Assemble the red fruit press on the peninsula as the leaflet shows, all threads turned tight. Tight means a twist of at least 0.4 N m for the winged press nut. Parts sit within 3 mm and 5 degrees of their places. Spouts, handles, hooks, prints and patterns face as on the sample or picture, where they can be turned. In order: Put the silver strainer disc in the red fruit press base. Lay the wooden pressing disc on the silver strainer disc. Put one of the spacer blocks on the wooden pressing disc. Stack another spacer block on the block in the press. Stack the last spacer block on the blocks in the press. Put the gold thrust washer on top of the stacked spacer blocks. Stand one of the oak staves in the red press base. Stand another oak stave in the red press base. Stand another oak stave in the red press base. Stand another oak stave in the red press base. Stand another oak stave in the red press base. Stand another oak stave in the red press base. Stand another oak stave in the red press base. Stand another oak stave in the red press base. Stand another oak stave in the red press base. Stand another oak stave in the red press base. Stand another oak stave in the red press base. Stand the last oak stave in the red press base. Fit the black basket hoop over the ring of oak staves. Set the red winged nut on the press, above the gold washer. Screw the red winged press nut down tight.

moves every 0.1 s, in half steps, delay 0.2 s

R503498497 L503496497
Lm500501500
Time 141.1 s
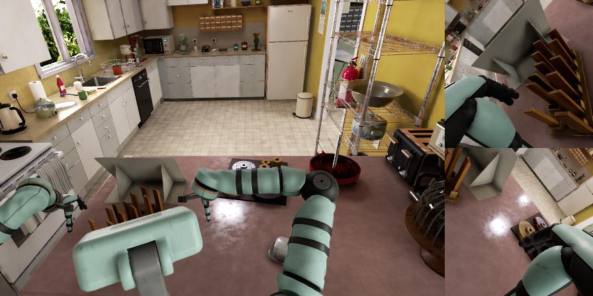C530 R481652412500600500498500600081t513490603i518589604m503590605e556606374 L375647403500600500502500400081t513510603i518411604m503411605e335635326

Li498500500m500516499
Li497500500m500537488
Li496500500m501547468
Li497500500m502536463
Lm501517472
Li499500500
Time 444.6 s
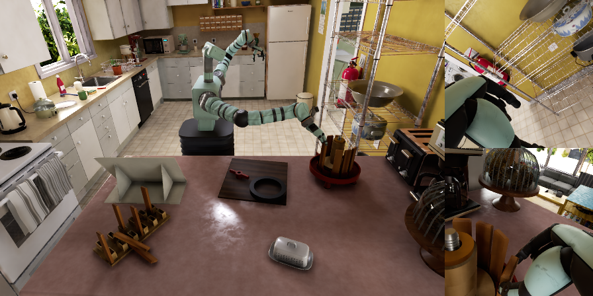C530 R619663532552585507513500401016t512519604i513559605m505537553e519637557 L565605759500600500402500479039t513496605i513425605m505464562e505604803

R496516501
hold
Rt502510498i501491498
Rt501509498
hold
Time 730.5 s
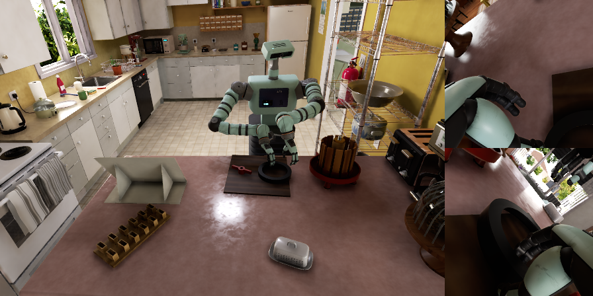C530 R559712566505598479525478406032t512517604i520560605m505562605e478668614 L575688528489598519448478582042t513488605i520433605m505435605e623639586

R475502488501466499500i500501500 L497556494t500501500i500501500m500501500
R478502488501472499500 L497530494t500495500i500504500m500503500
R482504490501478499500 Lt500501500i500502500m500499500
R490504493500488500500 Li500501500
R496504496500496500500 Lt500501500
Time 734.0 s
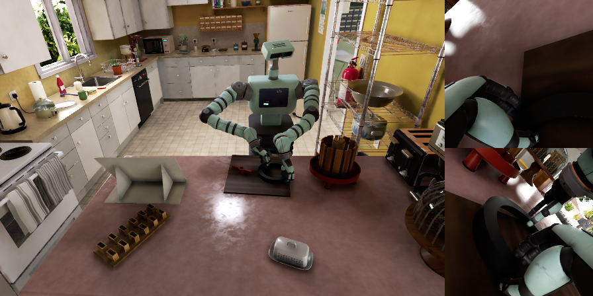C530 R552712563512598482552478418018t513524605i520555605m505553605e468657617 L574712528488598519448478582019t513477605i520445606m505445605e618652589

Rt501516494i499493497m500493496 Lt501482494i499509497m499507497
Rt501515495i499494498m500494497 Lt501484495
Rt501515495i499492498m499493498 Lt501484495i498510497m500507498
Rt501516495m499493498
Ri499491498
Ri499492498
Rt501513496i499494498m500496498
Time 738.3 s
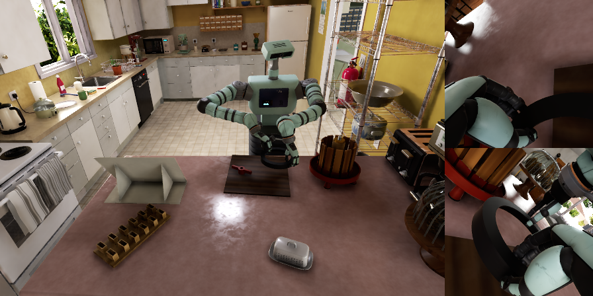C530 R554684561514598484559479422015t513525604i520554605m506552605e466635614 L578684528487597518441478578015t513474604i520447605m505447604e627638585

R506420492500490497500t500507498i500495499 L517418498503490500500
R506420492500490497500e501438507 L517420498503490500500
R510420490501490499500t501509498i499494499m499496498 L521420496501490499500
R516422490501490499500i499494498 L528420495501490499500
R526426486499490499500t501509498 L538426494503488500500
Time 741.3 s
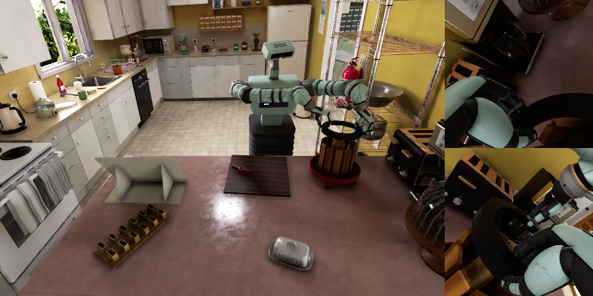C530 R622646546520598492585479452015t513526604i520555605m505552605e529620595 L657647525481597513415478547015t512475604i520447605m505447604e672618596

R494538494500500497500t501509498i499492498m500495498 L497538494501500499500
R497538497502500496500i499493498 L497536494501500499500
R497536497i499493498m499495498 L497534497501500499500
R496526498 L497524497501500499500
R496512498t501508498i499494498m499496498
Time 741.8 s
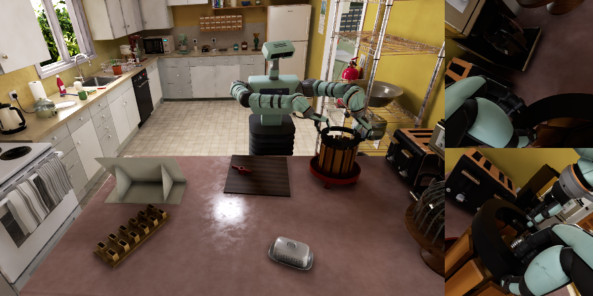C530 R622656546522597493585478452015t513526604i520555605m506552605e528626594 L658656525484598514414479547015t512475604i520447605m505447604e673623595

Rt501507498i499495498
Rt501506498m500497498
hold
R497502497501500499500t501507498i499493499m500496498 L499504496501500501500
R497508497503500497500t501511497i499492498m500494497 L499510496503500500500
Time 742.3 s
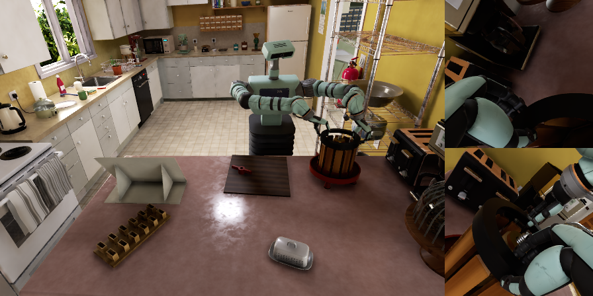C530 R621658546522597493585478452015t513526604i520555605m505552605e528627594 L657658525484598514414479547015t513475604i520447605m505447604e673623595

R497512497t501513496i499490497m500493497 L499514499503500500500
R497512497i499491497 L499514499
R496512498t501512497 L499512496
R496512498t501511497i499492498m499495498 L499512496
R497508497t501510497 L497510497
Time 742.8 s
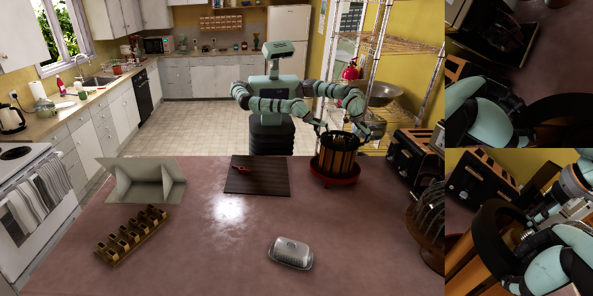C530 R622661546522597494585478452014t513527604i520554605m506551605e528629594 L658662525484597515414478547015t512475604i520447605m505447604e673625595

R497502497t501509497i499493498
Rt501508498i499494498m500496498
Rt501508498
Rt501507498
R497502497i500494498 L499502496
R497508497t501508498 L499508496
R497512497e500492500 L497512497
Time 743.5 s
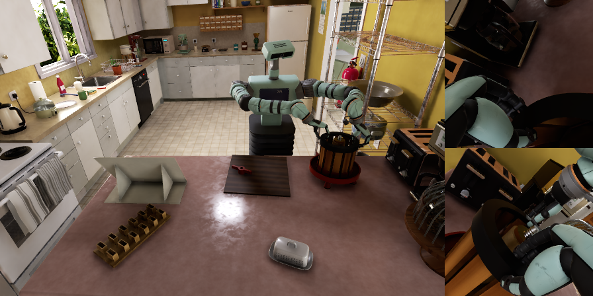C530 R622663546522597494585478452015t513526604i519555605m505552605e528630593 L658663525484598515414479547015t512475604i520447605m505447604e674626595

R497514497t501509498i499493498m500495498e500492500 L497514497
R497510497e500494500 L499510496
R497506497e500492500 L499504496
Le515506507
hold
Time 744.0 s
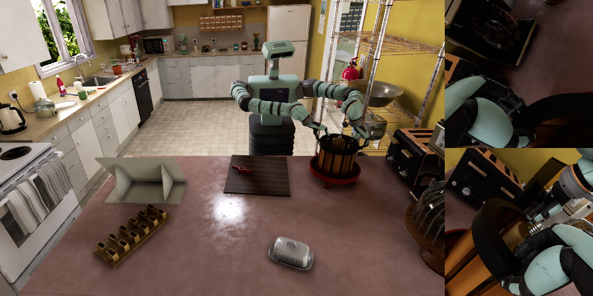C530 R622666546522597494585478452014t513526604i520555605m506552605e528631594 L658666525484598515414479547015t512475604i520447605m505447604e674627595

Rt501507498m499496498
Ri500494498
R497502497t500503499i500497499m500498499 L497504497t501491498i499504499m500503499
R497500497t500501500i499500500m501500500 L497502497t501500500i500501500m500501500
Rt500499500i500501500m501501500 Lt500501500i500499500m500499500
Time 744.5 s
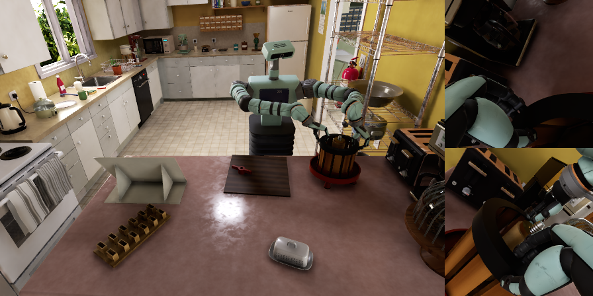C530 R622666546522597494585478452015t513526604i520555605m505552605e528631593 L658666525484598515414479547015t512475604i520447605m505447604e674629595

Rt500499500i500502500m500502500 Lt500501500i500498500m500498500
Rt500498500i500502500m500502500 Lt500501500i500498500m500497500
Rt500497500i500503500m500503500 Lt500502500i500497500m500497500
Rt500492500i500508500m500509499 Lt500507500i500493500m500493501
Ri500507500m499510499
Ri500504500m499507500
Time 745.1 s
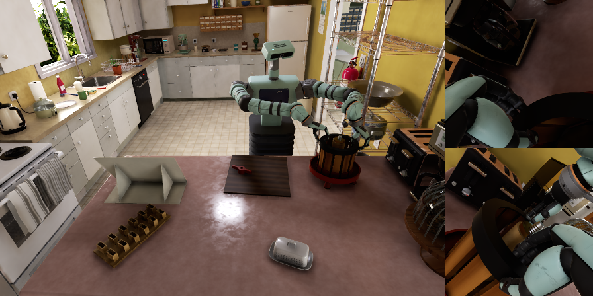C530 R621666546523597494585477452025t513521604i520560605m506557605e527631593 L658666526484597515414478546024t513479604i520442605m505442604e674629595

R499500493i500499500m500502500 L500500494t500502500
Lm500499500
R499502496m500499500
hold
hold
R497482494 L496482496
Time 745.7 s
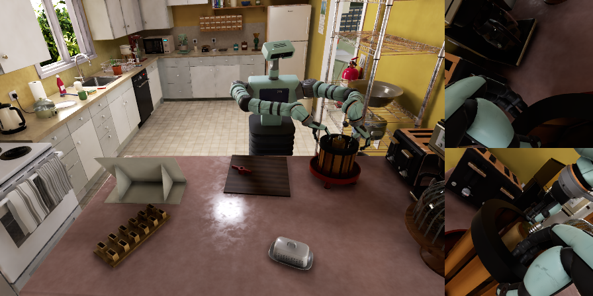C530 R622666546523597494585477452034t513516604i520562605m505563605e528631593 L658666526484597515414478546034t512484604i520438605m505438605e674629595

R494458497501502501500 L493458496500502500500i500499500m500499500
R474440505501508501500 L476440501499512499500
R452432513501514501500 L456432506497524497500t500501500i500499500m500499500
R432436521503522503500 L442438509497534497500
R417444526503526503500e425410522 L435450510497536497500t500502500i500499500m500499500
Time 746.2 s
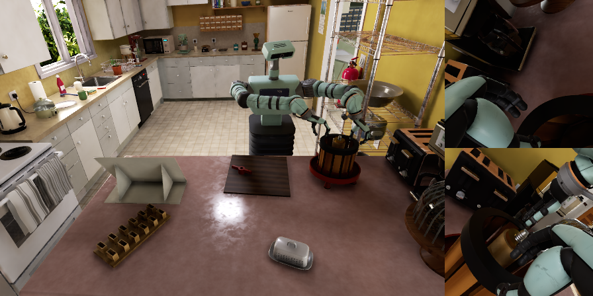C530 R616653547521597493582478447034t513516604i520562605m505563605e522622594 L653654527486598516419480555035t512484604i520437605m505437605e672622595

R409456529504528504500e417416532 L430468508496536498500t500501500
R406464532506528503500 L429482510496538498500t500501500i500498500m500499500
R404470533506528503500 L426496510497538500500t500501500i500499500m500499500
R403470532507528504500 L425502508496536501500t500502500i500499500m500498500
R402470533507528504500 L425504508496536501500i500499500m500499500
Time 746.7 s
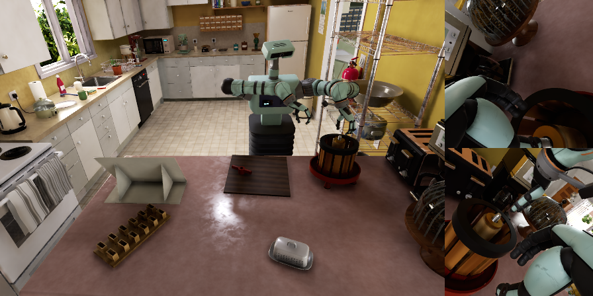C530 R592641556517598490565482427034t513516604i520562605m505563605e499605601 L635645530494599515443484580037t512486604i520435605m505436605e670620594

R402470533507528504500 L426506510496536501500m500499500
R403470532506528503500 L425506511496536501500i500499500m500499500e497512497
R403470532506528503500 L425506511494538500500t500501500i500498500e490516493
R402470533507528504500 L425510511494538500500m500499500e492520494
R403470532507528504500 L426516510496536501500t500502500m500499500
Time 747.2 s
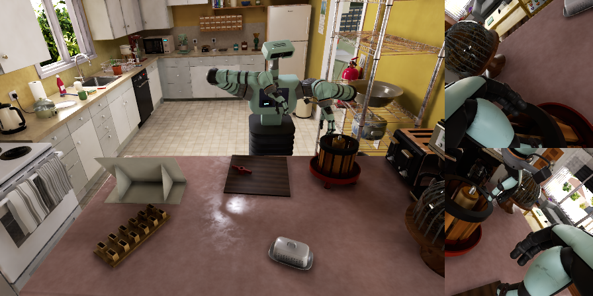C530 R566632566512599491544486411034t513516604i520562605m505563605e480595616 L614646534499599512475488596041t512487604i520434605m505434605e665624591

R404472533507530504500 L428524511496536501500m500499500
R403472532507530504500 L430532511497536500500i500499500m500499500
R402470533506528503500 L432540510496536501500m500499500
R402470533506528503500 L433548511497536503500t501501500i500499500m500499500
R403470532507528504500 L435560513497536503500m500499500
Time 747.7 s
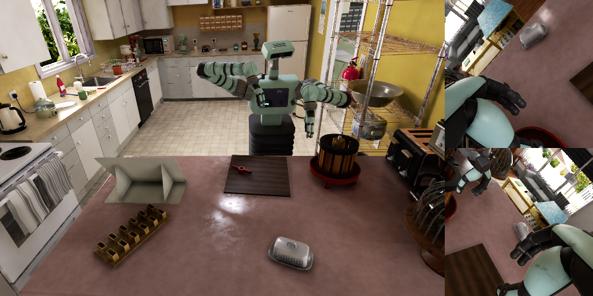C530 R539623576508599493518491402034t513516604i520562605m505563605e466591635 L595653538502600507509492599044t512489604i520432605m505433605e658633588

R403470532507528504500 L436570511496536504500t500501500i500499500m500499500
R403470532507530504500 L439580511496538504500t500501500m500499500
R403470532506530503500 L439584511496536504500t500501500i500499500m500499500
R403472532506528503500 L439584511496536504500t500501500
R403472532507528504500 L443580513497534503500t500501500i500499500m500499500
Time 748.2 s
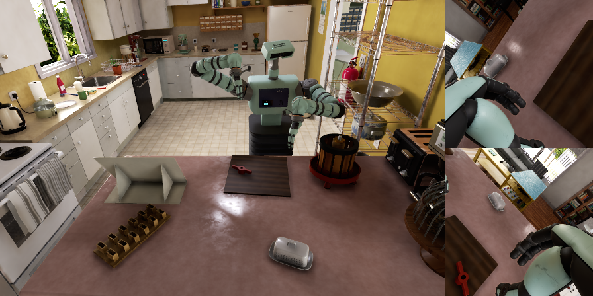C530 R513613585504600496491496401034t513516604i520562605m505563605e456593652 L578672542501600503543497590046t513490604i520431605m506431605e652649588

R407472528507526504500 L453566509497528503500
R416476525506524503500 L466548505497520503500
R429480521504522504500 L483528500
R446486516503516503500 L493510498500502500500
R469494508503508500500 L497504497
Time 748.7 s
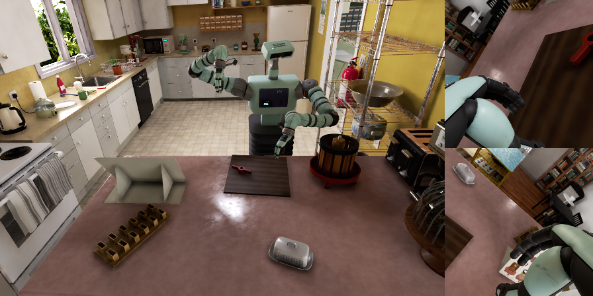C530 R490606594501600499468499405034t513516604i520562605m505563605e452598662 L568686544500600500562500578047t513491604i520431605m506431605e647660590

R486500500
R494504494501502501500
R497504494
hold
B500499500
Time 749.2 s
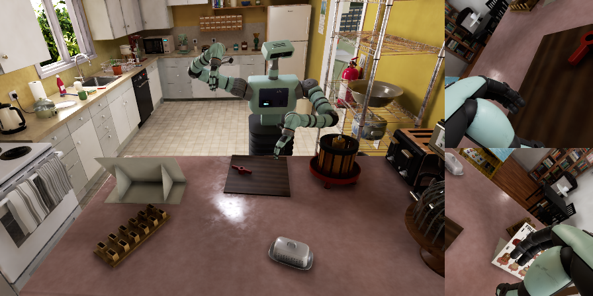C530 R486604595500600500464500407034t513516604i520562605m505563605e452598663 L568686544500600500562500578047t513491604i520431605m506431605e647660590

B503491499
B507477498
B511463497
B514454496
B516451495
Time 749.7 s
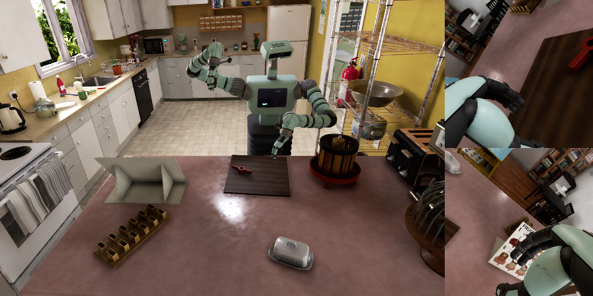C530 R479604593499600500463500407034t513516604i520562605m505563605e442599663 L560686542499600500563500578047t513491604i520431605m506431605e637660588

B513456495
B508466497
B503481499
hold
hold
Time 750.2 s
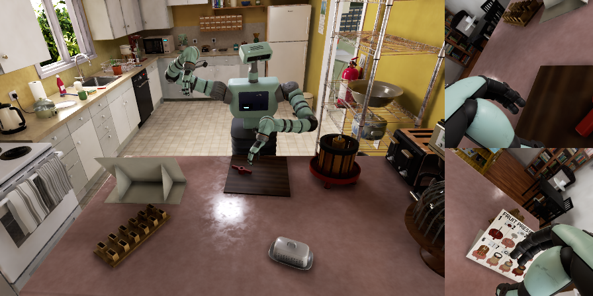C530 R451606588501600500462501407034t513516604i520562605m505563605e421598660 L533687536501600500564499577047t513491604i520431605m506431605e618660582

hold
hold
hold
hold
hold
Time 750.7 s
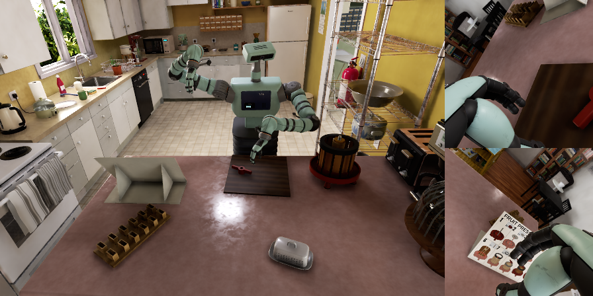C530 R454605589500600500462501407034t513516604i520562605m505563605e421599661 L535687537500600500564500577047t513491604i520431605m506431605e617660583

hold
hold
hold
L481502507
L456502512
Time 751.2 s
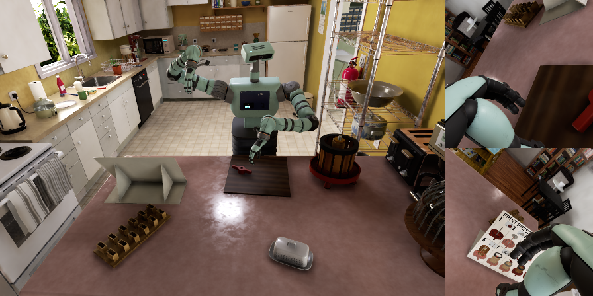C530 R454605589500600500462500407034t513516604i520562605m505563605e421599661 L535687537500600500564500577047t513491604i520431605m506431605e617660583

L435506518499498499500
L426512524
L440520521500498500500
L461524515
L483518508
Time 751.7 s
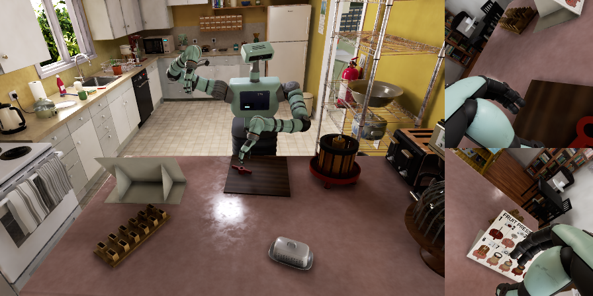C530 R453605589501600500462501407034t513516604i520562605m505563605e421599661 L519689541501600500563499578047t513491604i520431605m506431605e603660582

hold
hold
hold
hold
hold
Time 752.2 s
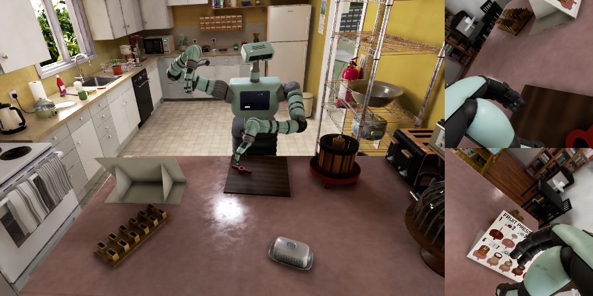C530 R454605589500600500462500407034t513516604i520562605m505563605e421599661 L516691542501600500562499578047t513491604i520431605m506431605e601661582

L504500504
L506500506
L506500506
hold
hold
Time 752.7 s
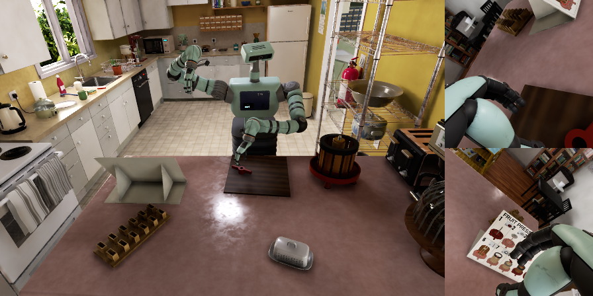C530 R454605589501600500462500407034t513516604i520562605m505563605e421599661 L517691543501600500562499578047t513491604i520431605m506431605e602661582

L501504504
L502516514499498501500
L504530524499494501500
L505546534500490500500
L505556543501490501500t500499500
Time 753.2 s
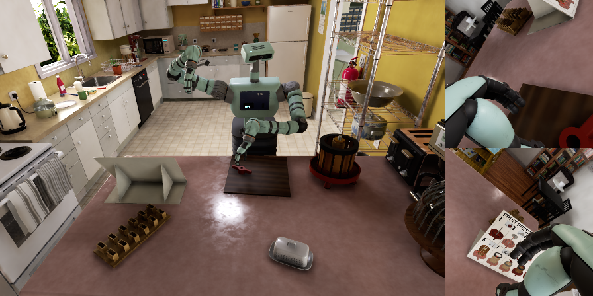C530 R454605589501600500462501407034t513516604i520562605m505563605e421599661 L517695545500600500561500579047t513491604i520431605m506431605e602663583

L505556534500494500500t500495500i500502500m500502500
L504550518500496500500t500497500
L503542509t500496500
L501534504t501491499i499505500m500505499
L501520501t500501500i500501500m500501500
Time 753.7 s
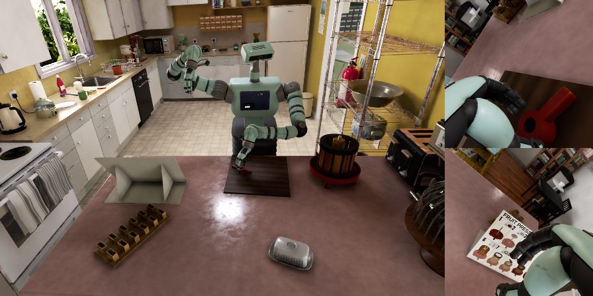C530 R454605589501600500462500407034t513516604i520562605m505563605e421599661 L517708552500600500556500583043t513487604i520432605m506432605e603672587

hold
hold
hold
Lt500497500i500503500m500503500
Lt500491500i500508500m500508500
Lt500497500i500501500m500501500
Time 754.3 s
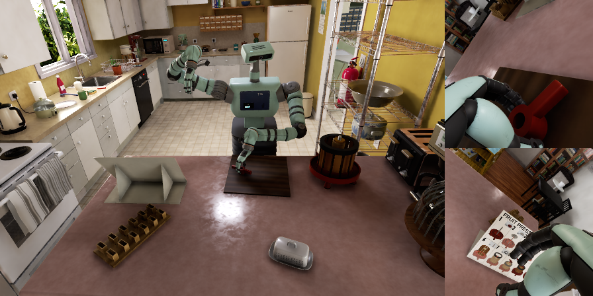C530 R454605589500600500462500407034t513516604i520562605m505563605e421599661 L517711552500600500556500583041t513488604i520434605m506434605e603673588

Lt501490498i499505499m500504499
Lt501482495i499508498m500508497
Lt502476493i499511498m499511497
Lt501482495i499509498m499509497
Lt501486497i499508499m500509498
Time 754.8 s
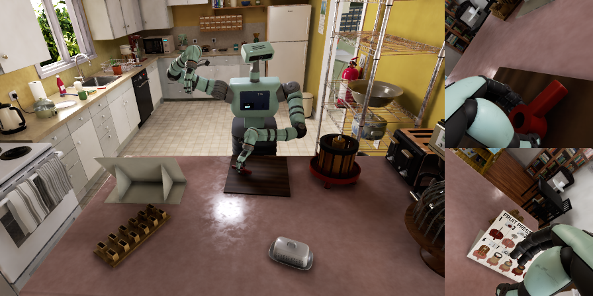C530 R454605589501600500462500407034t513516604i520562605m505563605e421599661 L517711552500600500556500583030t513481604i520439605m505438605e603673588

hold
Lm500508498
Lt501485496
hold
L501494501
L501486501
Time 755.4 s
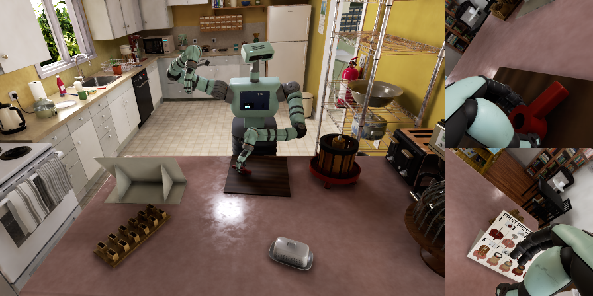C530 R454605589501600500462500407034t513516604i520562605m505563605e421599661 L517711552500600500556500583030t513481604i520439605m505438605e603673588

L503476503t501483496m500508498
L503468503t501481495i499509498m500509497
L503460503t502479494i499510498m500511497
L501460501t502478493i499511497
L501476501t502477493i499513497m500513496
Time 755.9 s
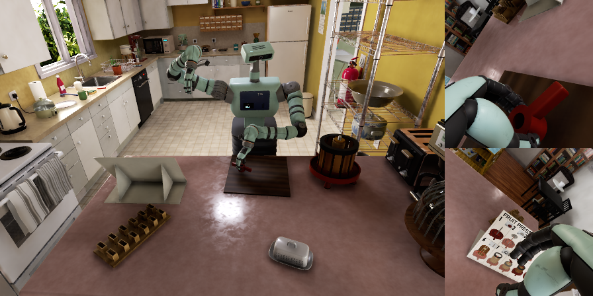C530 R454605589501600500462501407034t513516604i520562605m505563605e421599661 L517704552500600500556500583029t513481604i520439605m505438605e603670586

hold
hold
hold
L511482500499494501500
L524464499499488501500
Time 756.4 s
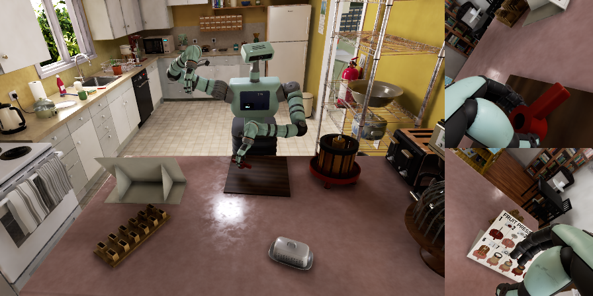C530 R454605589501600500462501407034t513516604i520562605m505563605e421599661 L517701552500600500556500583029t512481604i521440605m506439605e603669586

L551456496500482500500
L575452492500476500500
L589450489500474500500t503476492i498511497
L596450488501474499500
L596452488501474499500
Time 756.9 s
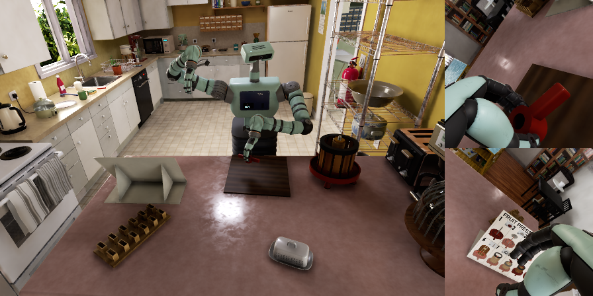C530 R454605589501600500462501407034t513516604i520562605m505563605e421599661 L532689550499600499540501592029t512481604i521440605m506439605e614664584

L595450487501472499500
L595450487500472497500
L596450488499474499500
L596450488500474500500
L596450488501472499500
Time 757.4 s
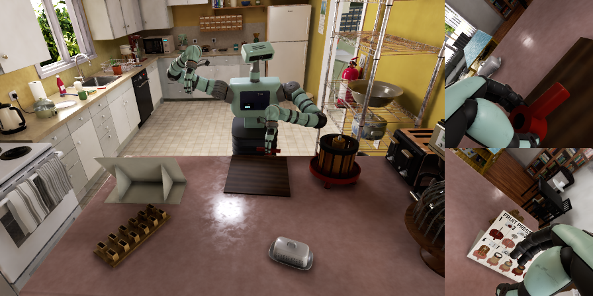C530 R454605589501600500462501407034t513516604i520562605m505563605e421599661 L558675547499600499516501599029t512481604i521440605m506439605e633654585

L596450488501472499500
L596450488500474500500
L595450487500474500500
L594450488501472499500
L595450489501472499500e542458529
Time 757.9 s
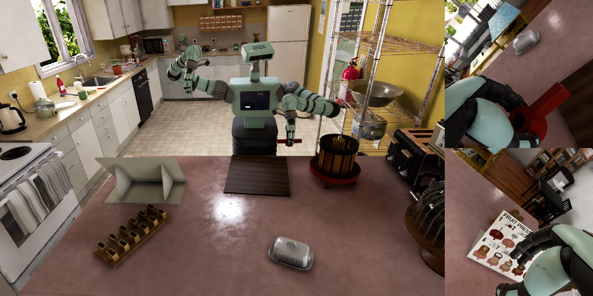C530 R454605589501600500462501407034t513516604i520562605m505563605e421599661 L584661543499600499491501600029t512481604i521440605m506439605e650641592

L596450488499474499500
L595452487499474499500t504476493i498512497
L596456488500472500500
L599466488500472500500
L601478487501472499500
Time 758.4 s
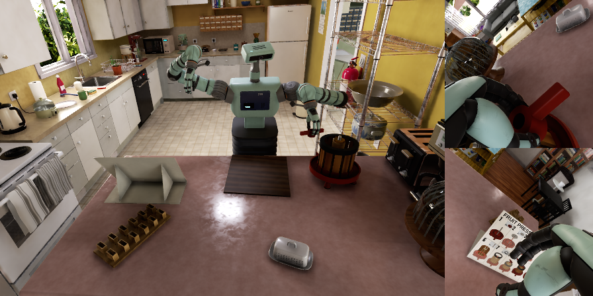C530 R454605589500600500462500407034t513516604i520562605m505563605e421599661 L610648540499600500465500594029t513481604i520440605m506439605e661630602

L601492487500472497500e525492532
L595504489499476499500e523502530
L575508492499480499500e517506520
L554508496499486499500e507506510
L528504498e503500503
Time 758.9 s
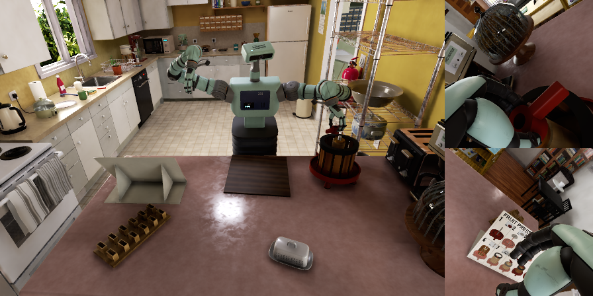C530 R454605589500600500462500407034t513516604i520562605m505563605e421599661 L636646537499600500444500583029t514481605i520440605m506439605e668629611

L506498500500498500500e500492503
hold
hold
hold
L500500503
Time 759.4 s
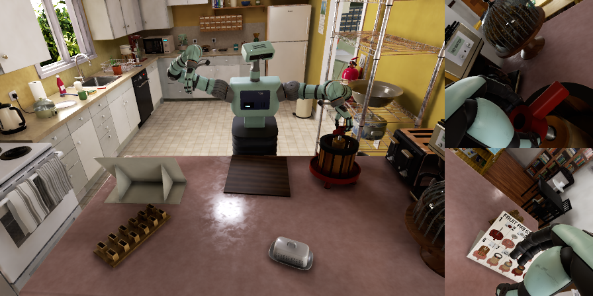C530 R454605589500600500462500407034t513516604i520562605m505563605e421598661 L640647536499600500442500581029t514481605i520440605m506439605e669629612

hold
L497500503
hold
Lt501476492
hold
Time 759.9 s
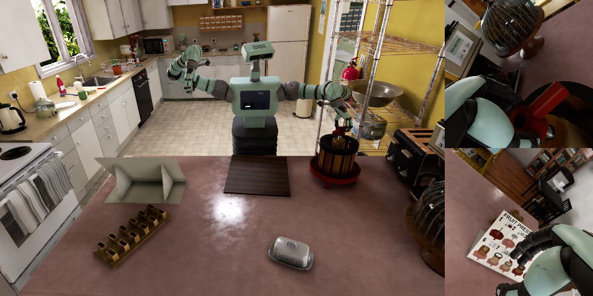C530 R454605589500600500462501407034t513516604i520562605m505563605e421598661 L639647536499600500442500581029t514481605i520440605m506439605e669629612

hold
L501506501
L501514501
L500514503
L500512503
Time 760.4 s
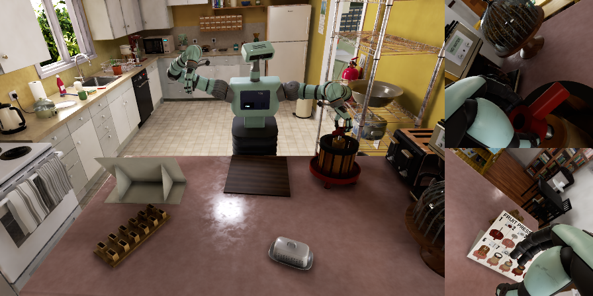C530 R454605589500600500462500407034t513516604i520562605m505563605e421598661 L640648536500600500442500581029t513481604i520440605m506439605e669629612

L500510503
L500510503
hold
hold
hold
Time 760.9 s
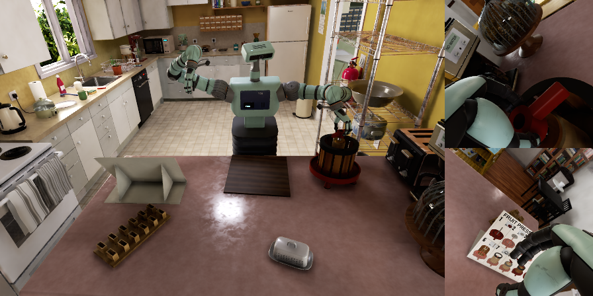C530 R454605589500600500462500407034t513516604i520562605m505563605e421598661 L639651536500600500442500581029t513481604i520440605m506439605e669630612

hold
hold
L500502503
L500504503
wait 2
L500504503501534499500
L501504504500566500500
L503504503500578500500
L503504503500574500500e515528524
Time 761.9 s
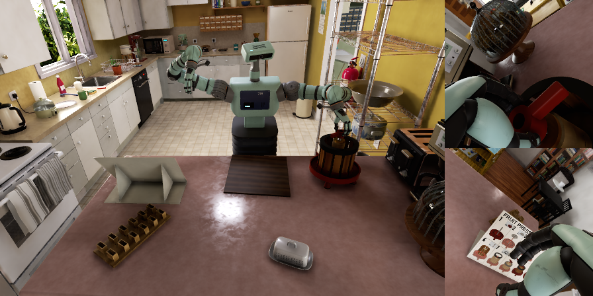C530 R454605589500600500462501407034t513516604i520562605m505563605e421598661 L639651536500600500463500593029t513481604i520440605m506439605e672632616

L501502501499546501500
L501502501
hold
hold
L501504501t500481495i499509498m500509497
